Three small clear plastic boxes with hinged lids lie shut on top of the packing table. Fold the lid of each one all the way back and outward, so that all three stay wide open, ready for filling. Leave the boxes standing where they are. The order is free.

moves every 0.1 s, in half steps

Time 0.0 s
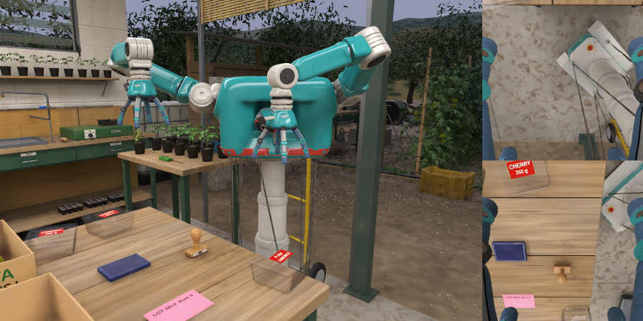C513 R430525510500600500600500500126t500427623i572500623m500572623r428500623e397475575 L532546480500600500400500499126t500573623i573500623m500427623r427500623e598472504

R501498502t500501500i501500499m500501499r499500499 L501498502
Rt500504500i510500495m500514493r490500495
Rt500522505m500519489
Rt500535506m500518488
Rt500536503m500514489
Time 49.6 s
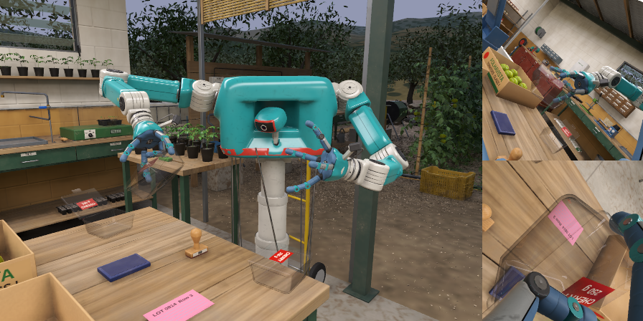C513 R451547461542570442432482429060t500522589i558500626m500596608r439500626e394496554 L539542451405474483525403504126t500584616i584500616m500416616r416500616e627560522

R581468482484474472500
R581468482484474472500
R583468481484474472500
R583468481484474472500 L494496502
R583466481484474472500 L465488496
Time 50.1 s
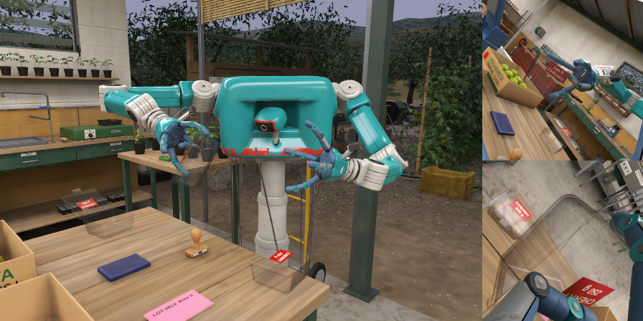C513 R475539456572546448447487416060t500522589i558500626m500596608r439500626e397508544 L539542451405474483525403504126t500584616i584500616m500416616r416500616e627560522

R583468481484474472500 L434480491
R583470481484474472500e538576450 L423476490
R576470482484476475500 L430478489
R550478490489486485500 L442480493
R517492500496496495500 L454484494
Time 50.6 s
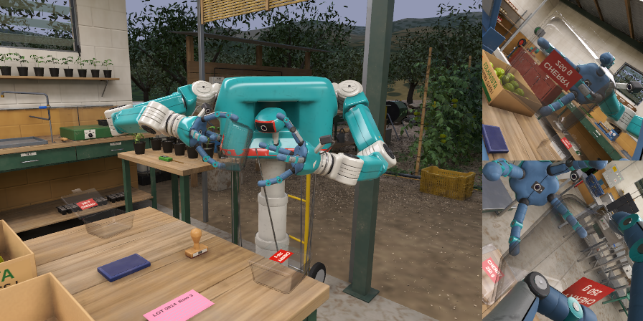C513 R495531451589522461463486408060t500522589i558500626m500596608r439500626e406526532 L520537447405474483525403504126t500584616i584500616m500416616r416500616e614556515

L459486498
L463486497
L466488495
L465488496
L462488496
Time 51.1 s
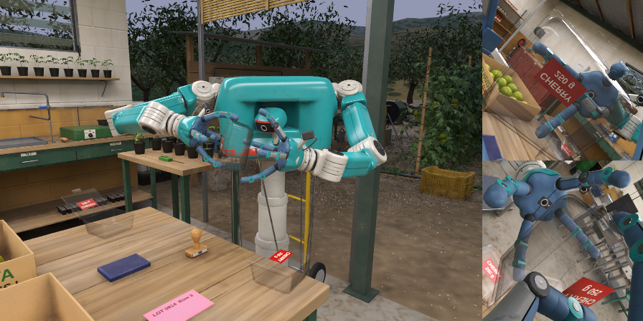C513 R495531451589522461463486408060t500522589i558500626m500596608r439500626e406526532 L509535446405474483525403505126t500584616i584500616m500416616r416500616e605552513

L465486496
R500496503 L480490500
L496496501
hold
hold
Lt500495503i496500503m500503502r503500502
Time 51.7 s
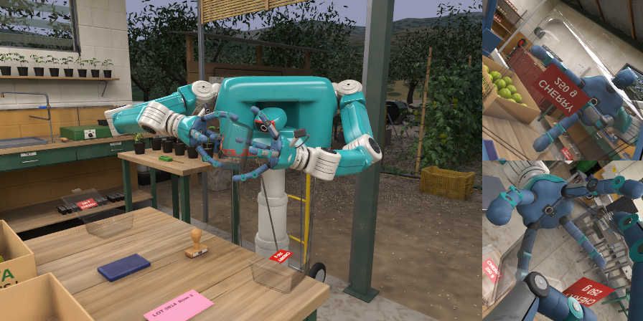C513 R495531451589522461463486408060t500522589i558500626m500596608r439500626e406526532 L506533445405474483525403505126t500584616i584500616m500416616r416500616e601550511

Lt500494504m500503503r503500503
Li495500503
Lt500496503i494500504m500504503r504500503
Lt500497502i495500503m500507504r507500504
Lt500497502i495500503m500507504r507500504
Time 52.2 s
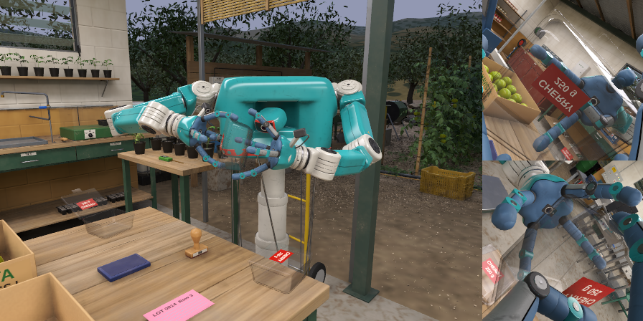C513 R495531451589522461463486408060t500522589i558500626m500596608r439500626e406526532 L506533445405474483525403505126t500577621i578500620m500421620r421500620e601550511

Lt500496502i494500503m500507504r507500504
Li494500502m500507502r507500502
Lt500497501i495500501m500507501r507500501
Lt500497501i495500500
Lt500497501i495500500m500504500r504500500
Lt500497500i495500500m500504500r504500500
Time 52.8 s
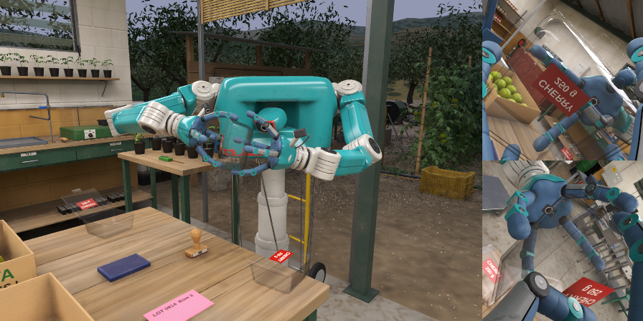C513 R495531451589522461463486408060t500522589i558500626m500596608r439500626e406526532 L506533445405474483525403505124t500571624i567500623m500433624r433500623e601550511

Lt500496500i495500500m500504500r504500500
Lt500496500i495500500m500504500r504500500
Lt500496500i495500500m500504500r504500500
Lt500496500i495500500m500504500r504500500
Lt500496500i499500500m500499500r499500500
Lt500496500i501500500
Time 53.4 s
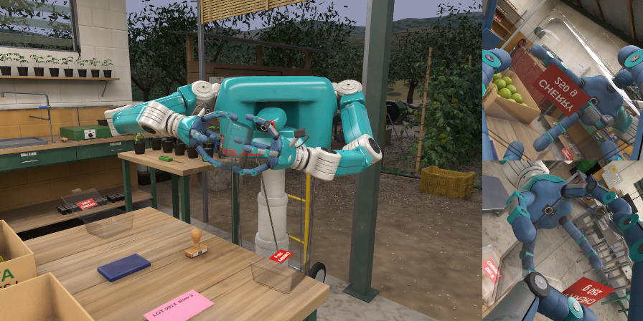C513 R495531451589522461463486408060t500522589i558500626m500596608r439500626e406526532 L506534445405474483525403505113t500564624i561500623m500438623r437500623e601550511

Lt500496500r499500500
Lt500496500
hold
Lt500497500i499500500
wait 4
Lt500494501i485500502m500514502r514500502
Lt500479499i463500498m500536499r536500499
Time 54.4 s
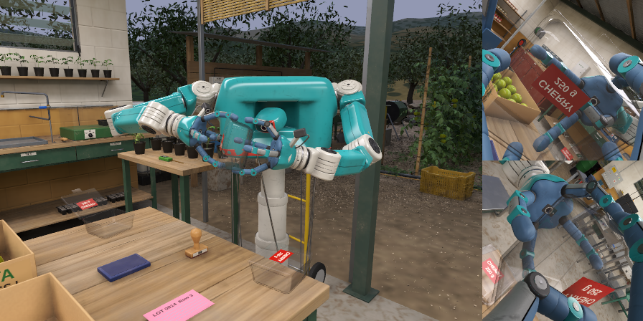C513 R495531451589522461463486408060t500522589i558500626m500596608r439500626e406526532 L506533445405474483525403505105t500556624i561500623m500438624r438500624e601550511

Lt500465494i444500487m500556489r556500489
Lt500466492i439500482m500560484r561500484
Lm500560484r561500484
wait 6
L500494503
hold
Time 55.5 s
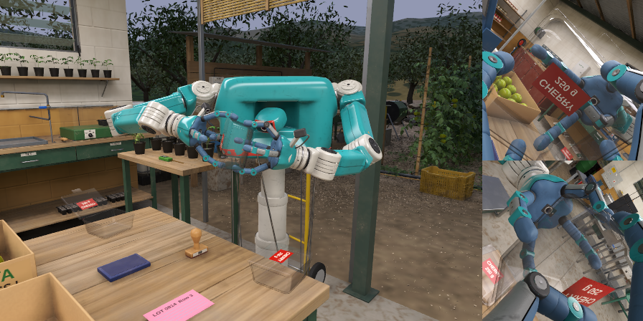C513 R495531451589522461463486408060t500522589i558500626m500596608r439500626e406526532 L506534445405475483525403505095t500549624i558500623m500441624r440500624e601550511

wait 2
Rt500500501i505500501r496500501
Ri503500501r498500501
hold
Ri500500501r498500500
Rr497500500
Ri498500502r497500500
Ri498500502r495500499 Li440499482r561499484
Ri500500501r492500497 Li440499482r561499484
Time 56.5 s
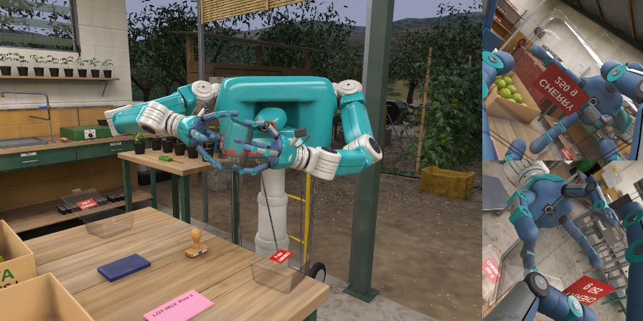C513 R495531451589522461463486408061t500522590i569500626m500596608r430500625e406526532 L506533445405475483525403505095t500549624i558500623m500441624r440500624e601550511

Ri506500498r488500494 Li440499482r561498484
Rt500500499i509500495r491500495 Li440498482r561498484
Ri508500495r499500499 Li440498482r561498484
Rt500500498i508500495r502500501 Li440498482r561498484
R497496502i508500495 Li440498482r561498484
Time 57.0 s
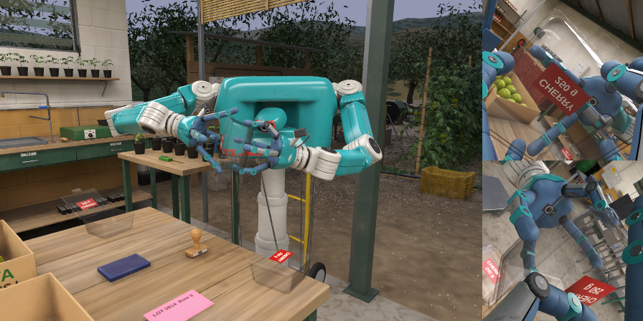C513 R495531452589522461463486408061t500522590i576500623m500596608r424500623e406526532 L506533445405474483525403505095t500549624i558500623m500441624r440500624e601550511

R478488501i508500496 Li440498482r561498484
R457480502500504500500i508500495r499500499 L500498503500500500500i440498482r561498484
R450476507497512500500i503500498r495500497 L500498503i440498482r561498484
R455472510494520499500i496500502r493500496 Li440498482r561498484
R465468513491526504500t500500499i494500503 Li440498482r561498484
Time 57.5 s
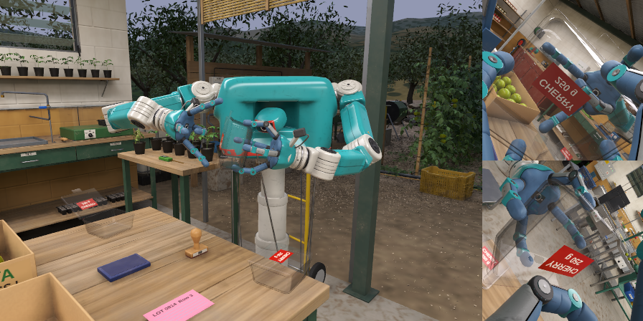C513 R486527452587521455457485411061t500522588i583500619m500596608r427500624e401522539 L506533445405474483525403505095t500549624i558500623m500441624r440500624e601550511

R478464514490528510500i494500503r492500496 Li440498482r561498484
R490464510489522518500t500500498r492500495 Li440498482r561498484
R501466504487516527500 Li440498482r561498484
R507466502486512532500e508400497 Li440498482r561498484
R510464500488508534500i499500500r495500497e513432491 Li440498482r561497484
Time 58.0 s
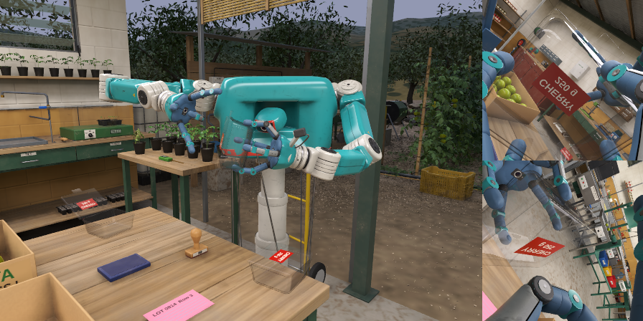C513 R482519453572528436444467424061t500522587i577500622m500596608r421500621e398497543 L506533445405474483525403505095t500549624i558500623m500441624r440500624e601550511

R512466499488508538500 Li440497482r561497484
R513466498488510538500 Li440497482r561497484
R520472497489508533500r498500499 Li440497482r561497484
R529482496492506526500 Li440497482r561497484
R542492496495504516500 Li440497482r561497484
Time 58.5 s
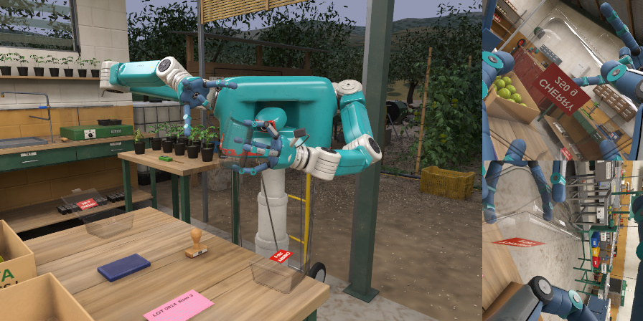C513 R487511452554542427455441433061t500522586i576500622m500596608r417500619e402491537 L506533445405474483525403505095t500549624i558500623m500441624r440500624e601550512

R550502498498502507500r501500500 Li440497482r561497484
R539506499 Li440497482r561497484
R517502500r502500501 Li440497482r561497484
Rr505500502 Li440497482r561497484
L500496503i440497482r561497484
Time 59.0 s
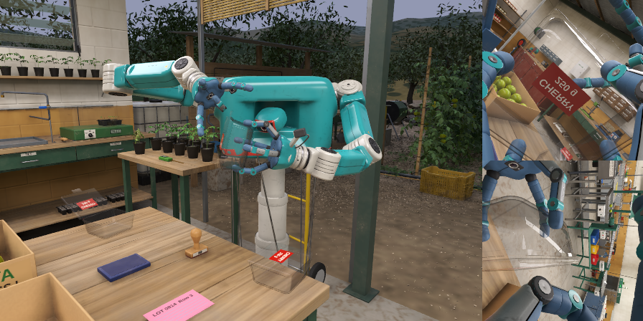C513 R495512451552543426456439434061t500522586i576500622m500596608r419500620e406493530 L506533445405474483525403504095t500549624i558500623m500441624r440500624e601550512

Ri499500500r500500499 Li440497482r561497484
Ri495500501r504500501 Li440497482r561497484
R500498503i481500506r513500504 Li440497482r561496484
Ri478500506r521500507 Li440497482r561496484
Ri478500505r522500506 Li440496482r561496484
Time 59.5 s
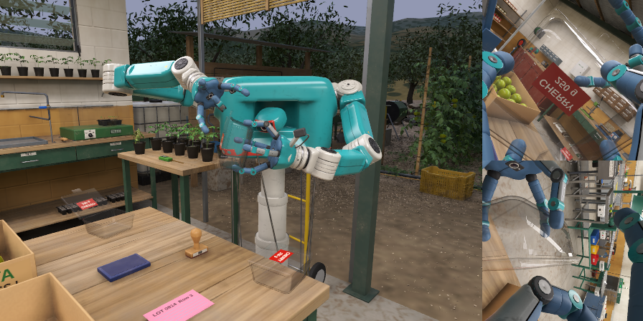C513 R495512451552543426456440434061t500522586i558500627m500596608r437500626e406493530 L506533445405474483525403505095t500549624i558500623m500441624r440500624e601550511

Ri483500502r522500504 Li440496482r561496484
Ri488500500r516500501 Li440496482r561496484
Ri491500499r512500500 Li440496482r561496484
Rt500500502i492500499r509500499 Li440496482r561496484
Ri493500498r508500498 Li440496482r561496484
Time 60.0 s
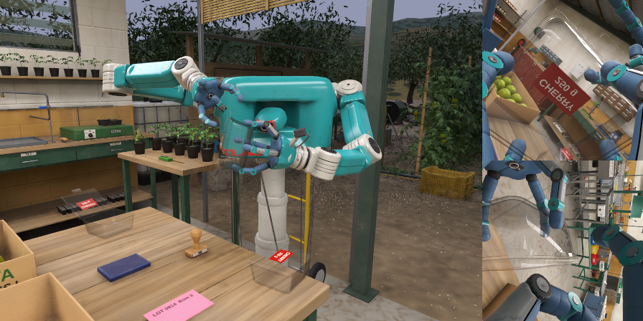C513 R495512451552543426456440434060t500522587i542500627m500596608r457500628e406493530 L506533445405474483525403505095t500549624i558500623m500441624r440500624e601550511

Ri493500498r507500498 Li440496482r561496484
Ri494500498r506500498 Li440496482r561496484
Rt500500499i494500497r506500497 Li440496482r561496484
Rr505500497 Li440496482m500560484r561496484
R505506496 Li440496482r561496484
R510520490 Li440496482r561496484
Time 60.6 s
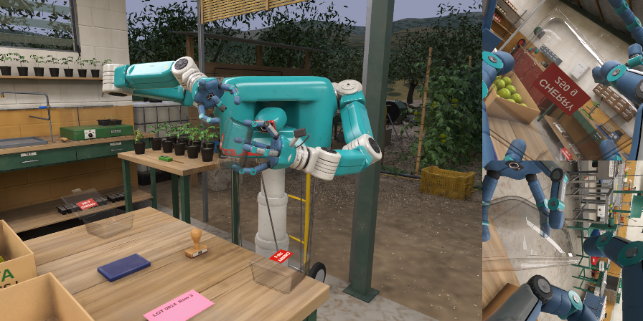C513 R495513451552543426456439434060t500523587i532500623m500596608r468500623e407494529 L506533445405474483525403505095t500549624i558500623m500441624r440500624e601550511

R511528485t500500501 Li440496482r561496484
R507526485 Li440496482r561496484
R503526488t500499500e506510491 Li440496482r561496484
R501526487t500496498 Li440496482r561496484
R498516491t500495500 Li440496482r561496484
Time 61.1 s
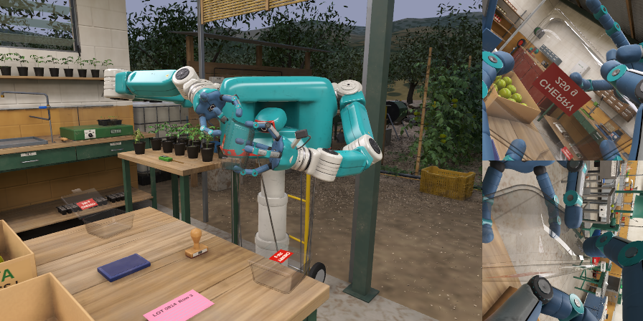C513 R496520447552543426456440433060t500523584i531500623m500596608r469500623e408497526 L507534445405474483525403505095t500549624i558500623m500441624r440500624e601551512

R494510495t500493502 Li440496482r561496484
R488504497t500493503 Li440496482r561496484
R484500499t500493502 Li440496482r561496484
R484498499t500496498 Li440496482r561496484
R482498499t500500492i498500499 Li440496482r561496484
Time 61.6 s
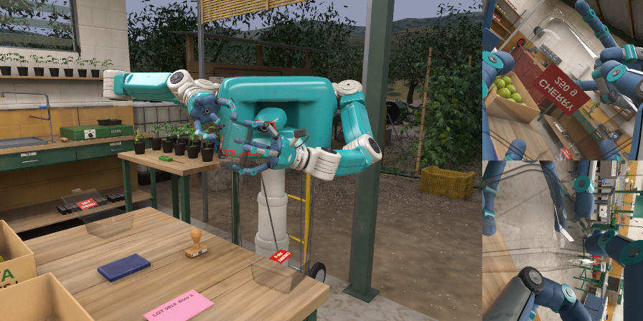C513 R493521445553543427456440433069t500514585i534500624m500596608r469500623e407497528 L506533445405475483525403505095t500549624i558500623m500441624r440500624e601550511

R480498497t500505487i495500499 Li440496482r560495484
R476498498t500507497i491500498 Li440496482r560495484
R469498495t500506504i487500497 Li440496482r560495484
R460502492t500503509i483500496 Li440496482m500561484r560495484
R450508492t500502508i482500496 Li440495482m500561483r560495484
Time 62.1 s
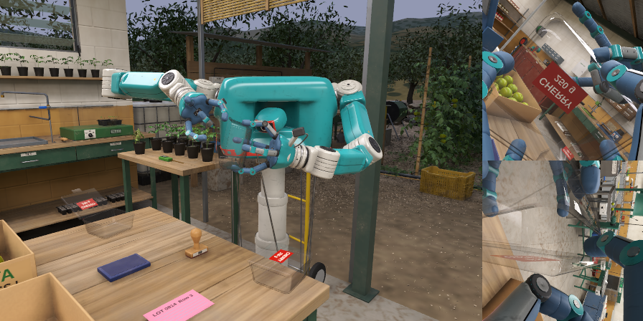C513 R487522444552543426456439434061t500522582i528500622m500596608r469500623e405496531 L505533445405475483524403504095t500549624i558500623m500441624r440500624e601550511

R449512495t500501506i497500500 Li440495482r560495484
R441522494i507500502 Lt500468493i440495482r560495484
R436532490t500500502i510500503 Li440495482r560495484
R436542490 Li440495482r560495484
R440552492i504500501e490500517 Li440495482r560495484
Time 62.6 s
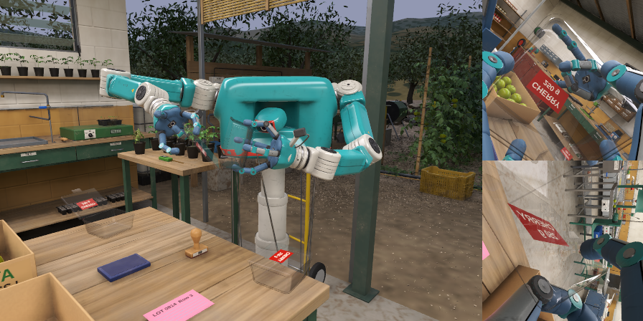C513 R470530441552543426456439434061t500522588i529500623m500596608r469500623e400496538 L506533445405474483525403504095t500549624i558500623m500441624r440500624e601550511

R449562495t500500499e494504509 Li440495482r560495484
R459570495 Li440495482r560495484
R473578497 Li440495482r560495484
R487580499t500500498 Li440495482r560495484
R502578503t500499495i494500499e503556490 Lt500469493i440495482r560495484e501500502
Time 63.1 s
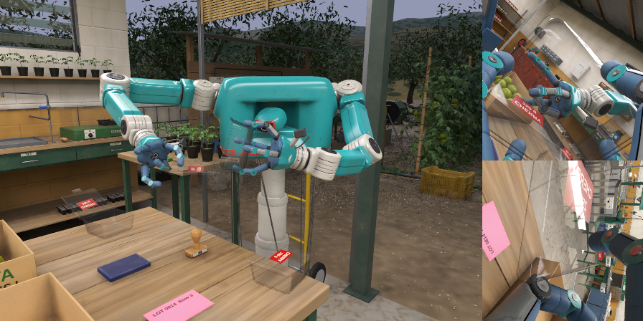C513 R461551439552542426456439434061t500522587i536500624m500596608r469500623e400502538 L506533445405475483525403504095t500549624i558500623m500441624r440500624e601550511

R514566505t500499495i491500498e502574496 Li440495482r560495484
R515554504t500500499i497500499e501574504 Li440495482r560495484
R516538505t500501503i501500500e504566505 Li440495482r560495484
R519528506t500501505e505556506 Li440495482r560495484
R522530506e508554504 Li440495482r560495484
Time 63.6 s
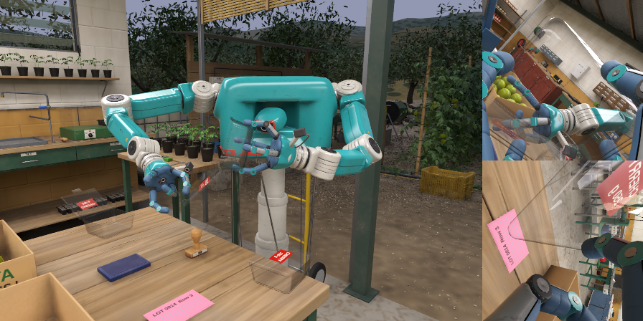C513 R465564440552543426456439434061t500522586i530500623m500596608r469500623e401519538 L506533445405474483525403505095t500549624i558500623m500441624r440500624e601550511

R518520504t500500501e507538502 Li440495482r560495484
Rt500500499i501500501e504518499 Li440495482m500562483r560495484
Ri502500501 Li440495482r560495484
Ri503500502 Li440495482r560495484
Rt500500501i504500502 Li440495482r560495484
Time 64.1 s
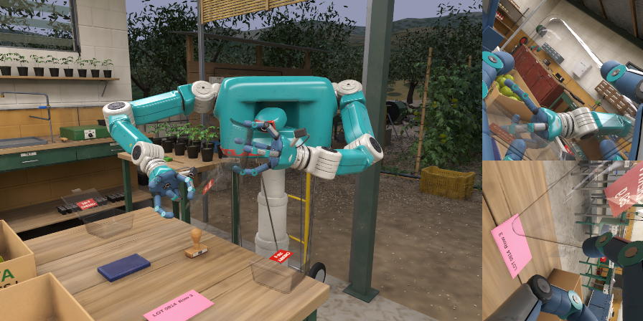C513 R467568440552542426456439434061t500522587i531500623m500596608r469500623e402524538 L506534445404476483524403504095t500549624i558500623m500441624r440500624e602550511

R494486505 Li440495482r560495484
R480464507i504500501 Li440495482r560495484
R479454508500498500500i503500499 Li440495482m500562482r560495484
R487458509502498499500i499500499 Li440495482r560495484
R494462509503496498500i498500499 Li440495482r560494484
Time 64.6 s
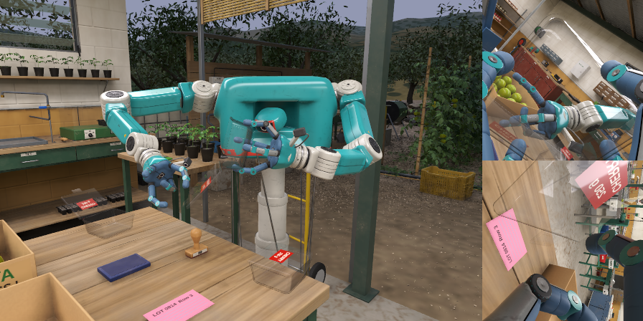C513 R464560442553543427456440433061t500522588i534500624m500596608r469500623e399513539 L506533445405475483525403504095t500549624i558500623m500441624r440500624e601550511

R498464507504496495500i498500499e507414485 Li440495482r560494484e500502503
R502464506504498495500e515408479 Li440495482r560494484e500502503
R507466510505498494500t500500499i499500500 Li440495482r560494484
R510466510505496494500 Li440495482r560494484
R513468511505494494500 Li440495482r560494484
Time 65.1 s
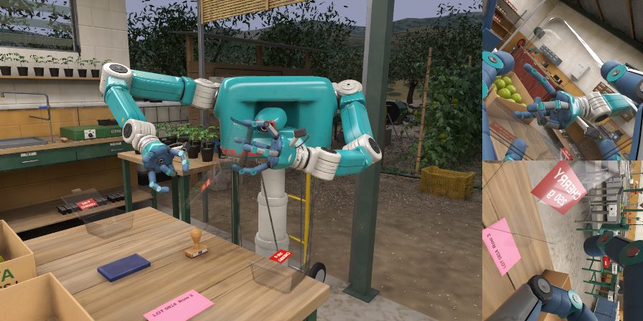C513 R464552443557542429455444430061t500522587i532500623m500596608r469500623e403492535 L506533445405474483525403504095t500549624i558500623m500441624r440500624e601550512

R513468511505494494500e510462497 Li440495482r560494484
R521456515507494490500t500500501e513454501 Li440494482r560494484
R530436517511492485500e525432497 Li440494482r560494484
R540420520513488481500e527430500 Li440494482r560494484
R541418522515486479500e519446509 Li440494482r560494484
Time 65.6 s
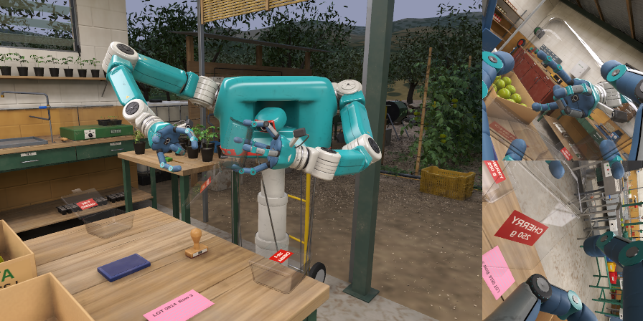C513 R472537448568540438455456422061t500522588i532500623m500596608r469500623e408476535 L506533445405474483525403505095t500549624i558500623m500441624r440500624e601550512

R543424521515486479500e516462505 Li440494482r560494484
R546434516516484481500e516474495 Li440494482r560494484
R552444509516480481500e520484483 Li440494482r560494484
R555452504516478481500t500500499e525488474 Li440494482r560494484
R551464502513482483500 Li440494482r560494484
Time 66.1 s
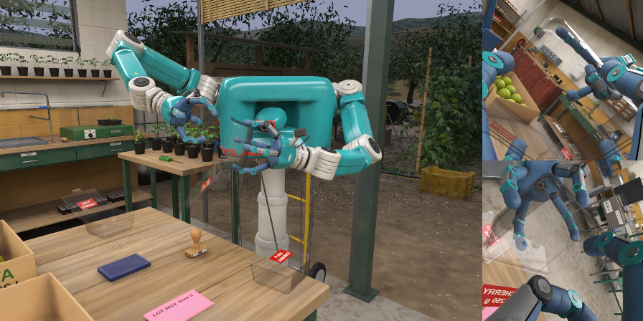C513 R486521451584534457464476410061t500522588i532500623m500596608r469500623e414469532 L506533445405474483525403505095t500549624i558500623m500441624r440500624e601550512

R547476503509486488500 Lt500470493i440494482r560494484
R540488500505492494500 Li440494482r560494484
R534498500t500500501 Li440494482r560494484
R532506499 Li440494482r560494484
R532508499 Li440494482r560494484
